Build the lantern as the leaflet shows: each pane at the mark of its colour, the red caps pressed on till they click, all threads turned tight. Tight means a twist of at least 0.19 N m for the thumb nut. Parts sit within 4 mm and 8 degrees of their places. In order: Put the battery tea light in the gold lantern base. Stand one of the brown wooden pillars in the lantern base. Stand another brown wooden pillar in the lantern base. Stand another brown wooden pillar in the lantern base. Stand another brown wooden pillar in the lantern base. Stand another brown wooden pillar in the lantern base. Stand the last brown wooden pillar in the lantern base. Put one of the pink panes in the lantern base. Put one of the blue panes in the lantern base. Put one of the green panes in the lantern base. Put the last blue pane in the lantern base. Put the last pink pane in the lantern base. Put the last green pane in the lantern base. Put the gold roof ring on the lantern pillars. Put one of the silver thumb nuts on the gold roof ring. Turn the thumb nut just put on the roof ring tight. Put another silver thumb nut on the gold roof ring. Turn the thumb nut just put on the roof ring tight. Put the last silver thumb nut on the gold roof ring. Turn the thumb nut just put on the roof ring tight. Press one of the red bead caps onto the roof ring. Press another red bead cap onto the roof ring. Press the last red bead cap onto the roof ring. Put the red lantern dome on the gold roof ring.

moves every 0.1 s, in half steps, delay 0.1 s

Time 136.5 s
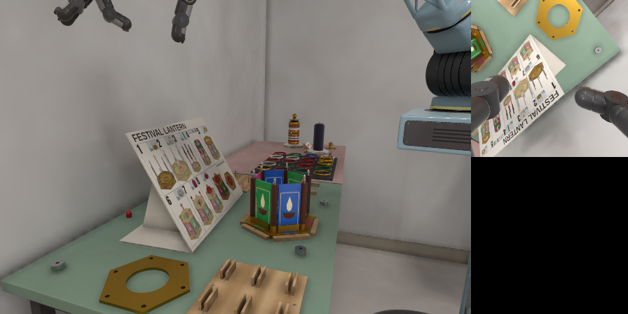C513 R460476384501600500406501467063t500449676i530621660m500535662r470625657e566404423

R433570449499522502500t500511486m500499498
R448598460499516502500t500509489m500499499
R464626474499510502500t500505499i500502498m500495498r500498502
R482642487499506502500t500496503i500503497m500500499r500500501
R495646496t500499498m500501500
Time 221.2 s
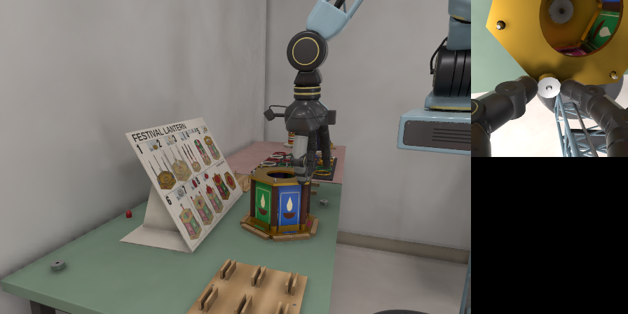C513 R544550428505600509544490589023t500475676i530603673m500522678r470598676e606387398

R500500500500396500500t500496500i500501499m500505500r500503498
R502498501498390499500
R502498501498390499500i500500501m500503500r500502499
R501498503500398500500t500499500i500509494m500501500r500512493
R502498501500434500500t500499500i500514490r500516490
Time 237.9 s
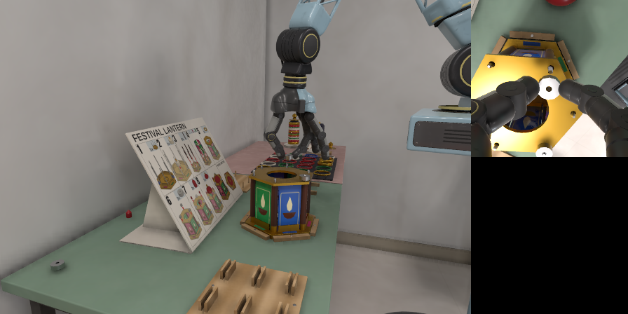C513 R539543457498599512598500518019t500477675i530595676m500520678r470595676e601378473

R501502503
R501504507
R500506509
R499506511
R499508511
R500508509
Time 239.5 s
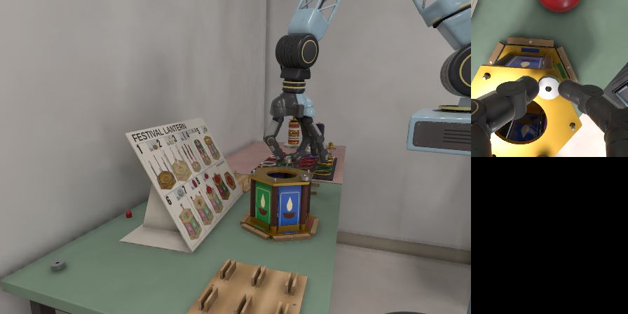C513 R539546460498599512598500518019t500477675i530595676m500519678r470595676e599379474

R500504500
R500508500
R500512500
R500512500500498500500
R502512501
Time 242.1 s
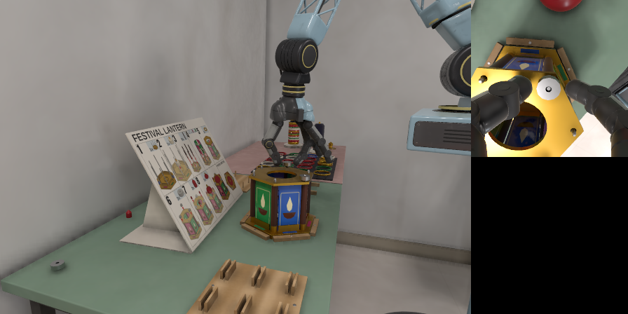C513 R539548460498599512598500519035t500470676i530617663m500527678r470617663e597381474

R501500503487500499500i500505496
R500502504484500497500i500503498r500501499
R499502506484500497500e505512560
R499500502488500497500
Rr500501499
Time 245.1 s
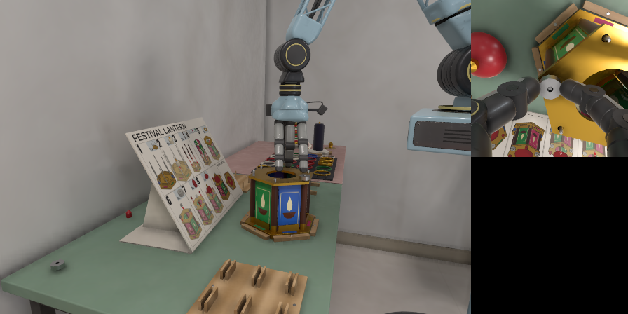C513 R539548460500600499473499404019t500478675i530606671m500521678r470606671e597379464

R499498502500608500500i500492504r500495503
R499500502500606500500i500495502
R499500502500606500500i500497501r500498501
R501500503500606500500t500505498i500496501r500499500e496502452
R501498503500606500500r500499500
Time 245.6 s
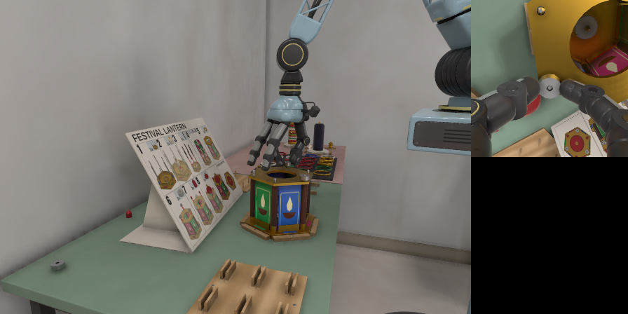C513 R538548460500600499406500466019t500478675i530597675m500520678r470602673e596379453

R501500503500606500500r500497501
R501500503501608498500r500496502
R501500503501608498500
R502500501500606500500t500506498r500496502
R504500502500606500500
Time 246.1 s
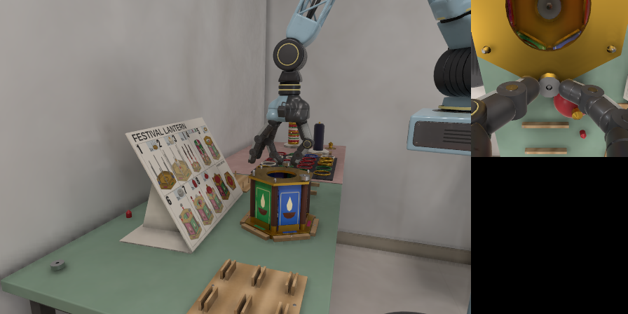C513 R538548460500600499417500556019t500478675i530594676m500520677r470598675e595380443

R504500502500606500500
R502500501500606500500
R502500501502606501500e496512443
R502500501501606498500
R500500500501606498500
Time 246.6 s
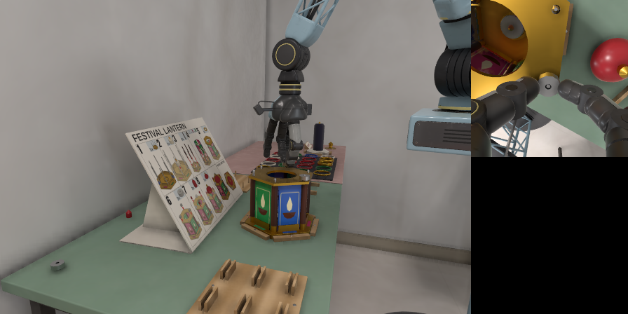C513 R538548460500600500498500600018t500477675i530594676m500519677r470596676e594382430

R500502500500606500500
R502500501502606501500
R500500500502608501500
R500502500500608500500e494526438
R500502500500606500500t500506498i500501500m500493498
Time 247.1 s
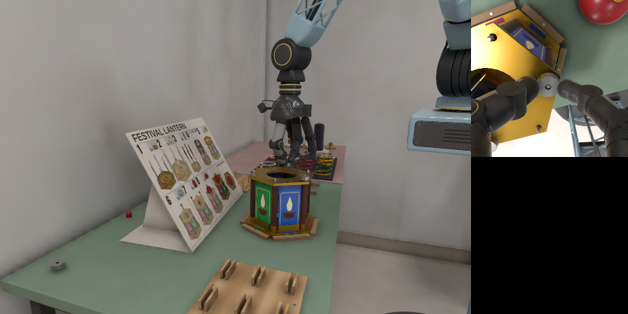C513 R539548460500600500580500560018t500477675i530594676m500518677r470596676e593387417

R500502500500604500500i500502499r500501499
R499500502500602500500
R499500502500602500500i500502499r500502499
R500502500501598498500
R500502500501568498500t500503499i500505498m500494498r500504498
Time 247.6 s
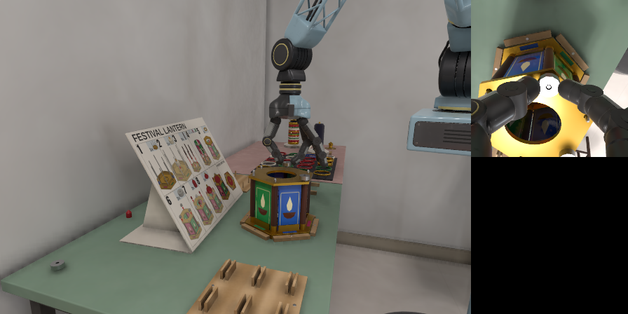C513 R538548460500600500596500473018t500478675i530597675m500519678r470598675e592394402

R502502501500530500500i500507497r500506497
R501502503i500508496r500507496
hold
Ri500504498r500504497
Rt500502500i500501499m500496499r500501499
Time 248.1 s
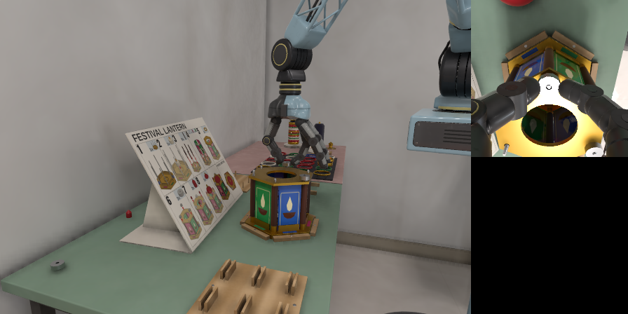C513 R538548460500600500592500461018t500478675i530605671m500519678r470605671e592396400

R502502501500496500500t500501500i500498501m500499500r500499501
R500502500500480500500t500499500m500501500r500498502e499498502
R502502501501444498500
R502502501501412498500t500498500m500501500
R499500502500400500500m500501500
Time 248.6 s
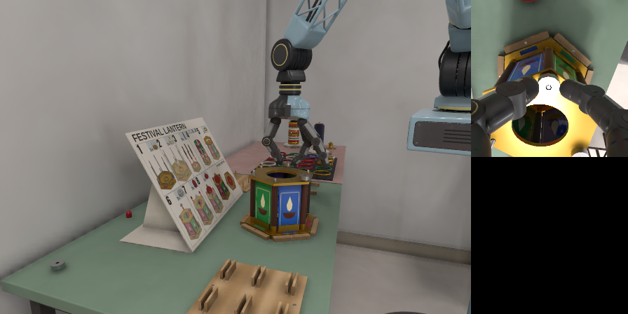C513 R539548460500600500600500494022t500476675i530604672m500521678r470604672e592393405

R500500500500398500500t500497500m500503500
R501500498500396500500t500497500m500503500
R500500500500394500500
R499498502500394500500i500507496m500502500r500507496e507476556
R500498500500394500500i500513492r500513491
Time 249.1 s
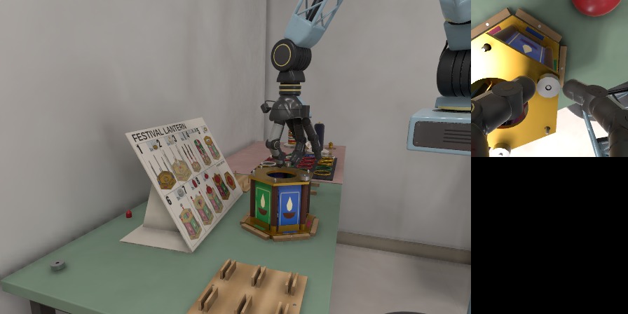C513 R538548461500600500565500576028t500473675i530605671m500525678r470605672e593386420

R501500498500394500500i500516489m500501500r500514490
R502500501498394499500i500513491m500501500r500512491
R501500503498394499500t500499500i500508493r500509493e504486548
R500498500500394500500i500505496r500506495
R501500498500394500500
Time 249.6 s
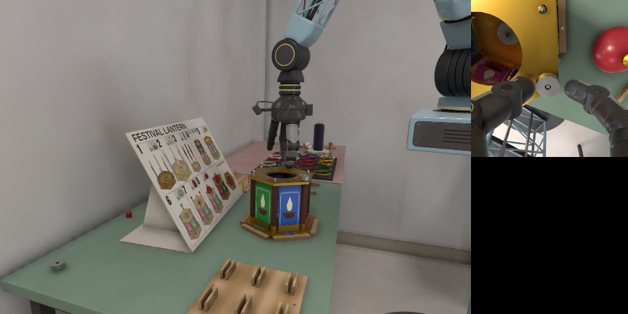C513 R538548460500600500476500597030t500472675i530623658m500526678r470622659e595382432

R500500500500394500500r500502498
R501500503500396500500
R502498501500396500500
R500498500498394499500
R499500502498394499500i500500499
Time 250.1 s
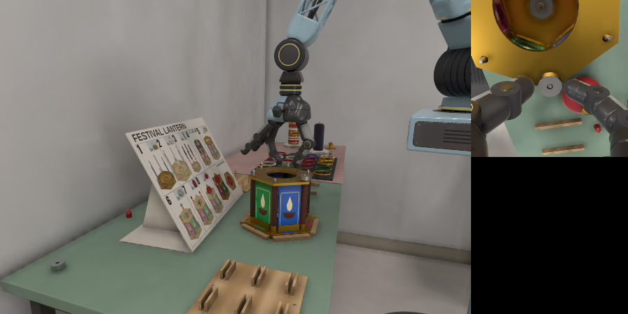C513 R539548460500600500407500538031t500472675i530624657m500526678r470624657e596379445

R499500502500394500500
R502500501500396500500i500501499
R503500499501396498500
R500500500501394498500e500500533
R500500500500394500500
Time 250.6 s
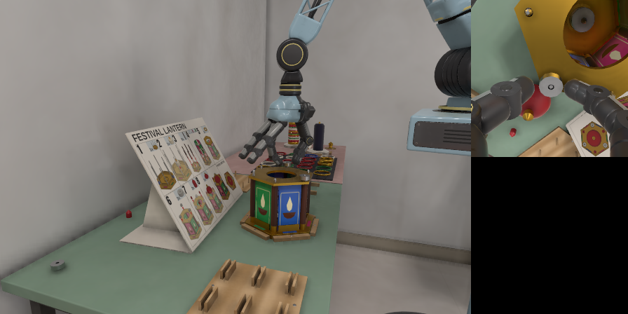C513 R539548460500600500415501447031t500472675i530625656m500526678r470624657e596379455

R500500500500394500500
R501500503500394500500
R499500502498394499500
R500500500498396499500
R500500500500396500500e501504536
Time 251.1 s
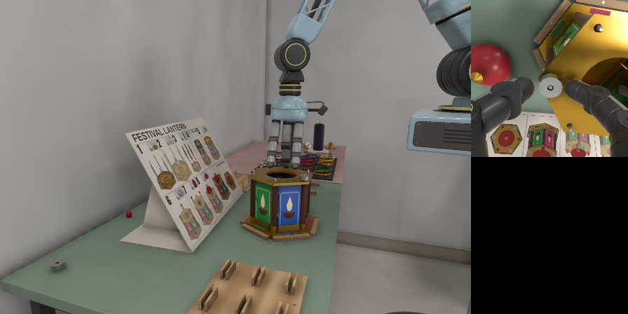C513 R539548460500600500493500400031t500472675i530625657m500526678r470624657e597379466

R500500500500394500500
R500500500500394500500
R501500503500394500500
R500500500500394500500
R501500498500394500500
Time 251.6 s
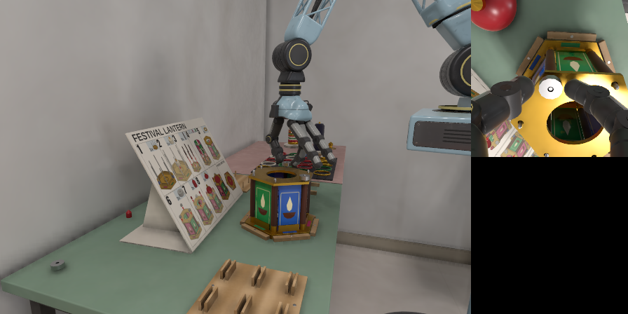C513 R539548460500600500577500436031t500472675i530625657m500526678r470624657e598380477

R500502500500404500500e500508538
R502500501500442500500
R501500498500478500500
R500500500
R499500502
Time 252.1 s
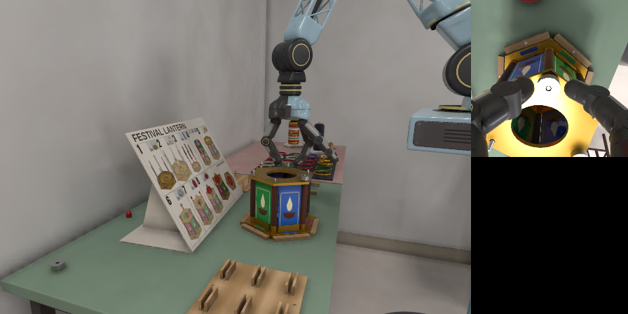C513 R539548460500600500597500477031t500472675i530625657m500526678r470624657e598381482

hold
hold
R500500500500504500500t500501500m500498500
R500500500500506500500t500504500m500495500
R500500500500506500500
R500498500500512500500t500504501m500495500
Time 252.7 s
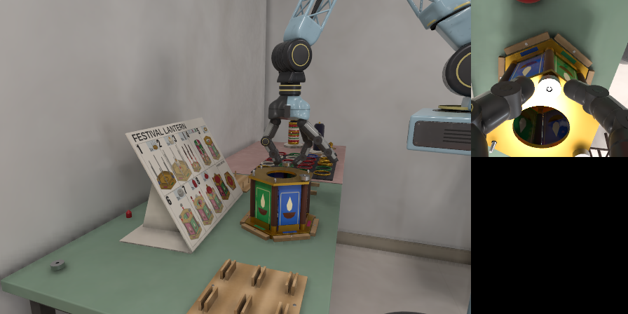C513 R538548460500600500597500474026t500474675i530625657m500523678r470624657e597381481

R500500500500544500500t500504501m500496500
R500500500500582500500t500501500m500499500
R499500497500602500500t500502499i500498502m500495498r500499501
R500498500500606500500t500504498i500494505m500490496r500493506
R500498500500606500500t500506497i500493506m500487495
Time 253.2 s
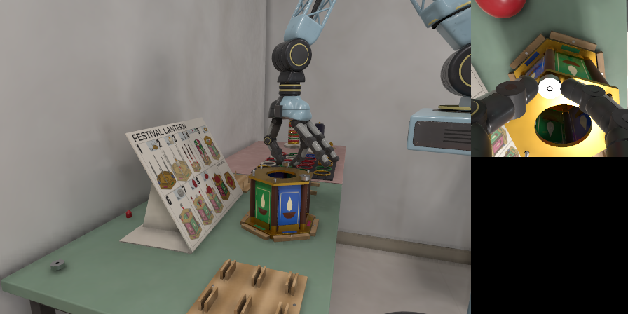C513 R539548460500600500567500426022t500476676i530624657m500521678r470624658e597380474

R500498500500606500500i500493506r500492506
R499498502500606500500t500506498i500492506m500487496r500492506
R499498502500606500500i500492506r500492506e499496451
R499498502500606500500i500492506r500492505
R499500502502606501500i500492505m500486495r500492505
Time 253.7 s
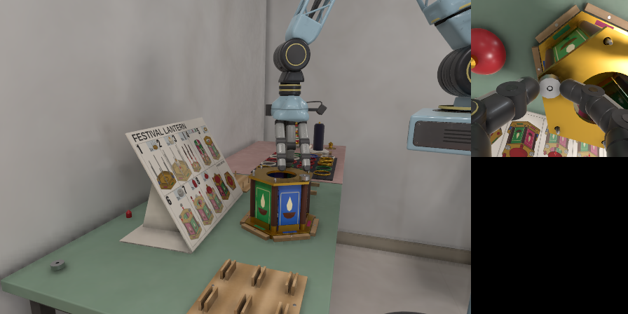C513 R539548460500600499479500402020t500478675i530612667m500521678r470612667e597379463

R499500502502606501500r500492505
R499500502500606500500i500497502m500487495r500492505
R501500503500606500500i500495503r500492505
R501500503500604500500r500494503
R502498501500604500500i500498501m500487495
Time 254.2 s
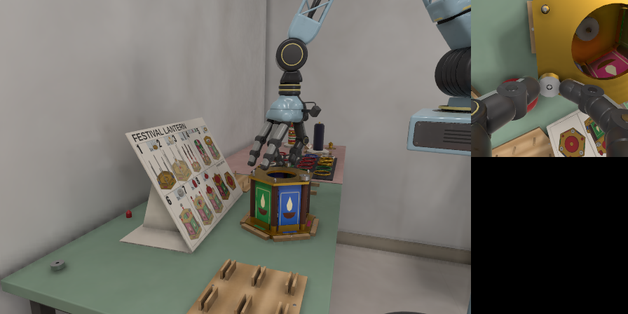C513 R538548460500600500408500460019t500478675i530604672m500520678r470600675e596379453

R502500501500606500500i500499500
R502500501500606500500i500499500r500498500
R502500501500606500500i500498501r500498501e496504452
R502500501500606500500i500496502r500498501
R502500501502606501500
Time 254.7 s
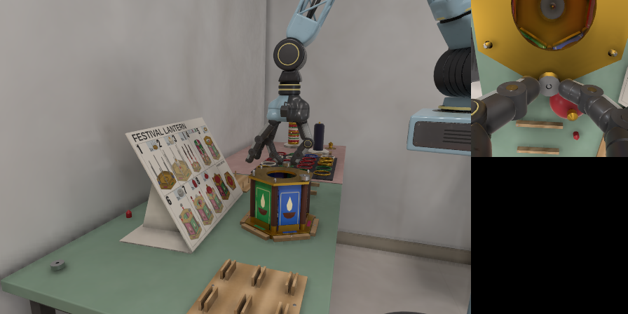C513 R538548460500600499414501550018t500478675i530601674m500519678r470596676e595380442

R502500501502604501500
R503500499500604500500
R503502499500606500500t500503499i500500499m500494498r500504498
R501502498500606500500i500504497r500507496
R501500498500606500500i500507496r500509495e494516442
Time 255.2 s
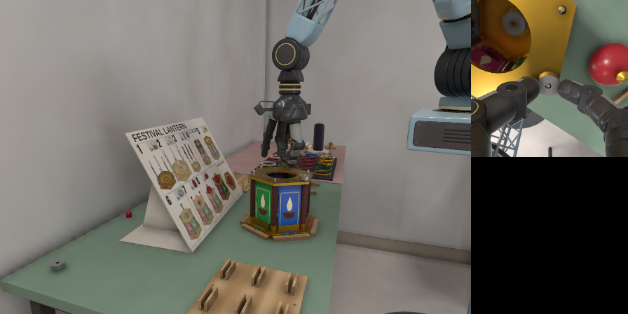C513 R539548460500600500490500599018t500478675i530598675m500518677r470596676e595382431

R500502500500606500500i500508496r500508496
R500502500500606500500r500506497
R500502500500604500500i500503498
R500500500500604500500i500502499r500502499
R500500500501606498500
